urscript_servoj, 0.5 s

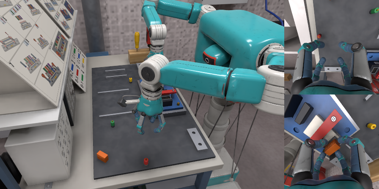R joints 95 44 -84 116 -84 79 1, 368 -97 100, 0 -1 -100, -2 -100 1, 30, tips 0 -22 122, 29 0 123, 0 22 122, -29 0 123. L joints 92 68 -85 95 -79 81 1, 505 309 147, 7 0 -100, 72 -69 5, 50, tips 0 32 123, 32 0 123, 0 -32 123, -32 0 123. Torso joints 457. Base. Camera 625 780 636, -17 -79 -60, -98 21 1
servoj([1.6591, 0.7675, -1.4730, 2.0180, -1.4597, 1.3706, 0.0093]) # right
rq_move(194) # right
set_thumb([0.000, -0.022, 0.122]) # right
set_index([0.029, 0.000, 0.123]) # right
set_middle([0.000, 0.022, 0.122]) # right
set_ring([-0.029, 0.000, 0.123]) # right
servoj([1.6084, 1.1955, -1.4873, 1.6637, -1.3867, 1.4055, 0.0130]) # left
rq_move(153) # left
set_thumb([0.000, 0.032, 0.123]) # left
set_index([0.032, 0.000, 0.123]) # left
set_middle([0.000, -0.032, 0.123]) # left
set_ring([-0.032, 0.000, 0.123]) # left
set_torso([0.457])
set_base([0.000, 0.000, 0.0000])

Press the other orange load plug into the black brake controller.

servoj([1.6740, 0.7748, -1.4586, 2.0141, -1.4363, 1.3852, 0.0012]) # right
rq_move(170) # right
set_thumb([0.000, -0.028, 0.123]) # right
set_index([0.028, 0.000, 0.123]) # right
set_middle([0.000, 0.028, 0.123]) # right
set_ring([-0.028, 0.000, 0.123]) # right
servoj([1.5383, 0.8977, -1.4932, 1.1142, -1.4369, 1.3194, -0.2350]) # left
rq_move(154) # left
set_base([0.000, 0.000, 0.0001])
